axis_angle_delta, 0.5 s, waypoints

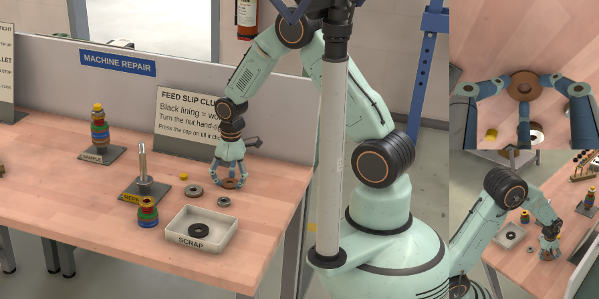R 427 156 17, 1 1 -100, -72 69 0, 48, tips 0 -31 146, 28 17 146, -27 16 146. Base. Camera -838 962 1000, 73 -46 -50, -52 -85 1

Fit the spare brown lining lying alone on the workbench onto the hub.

position: 0.0 0.0 0.7; rotation: 0.07 -0.99 -0.07 0.1; gripper: 2.6; thumb: 0.0 1.4 -0.5; index: -1.8 -1.1 -0.7; middle: 1.8 -1.0 -0.7
base: 0.0 0.0 0.0
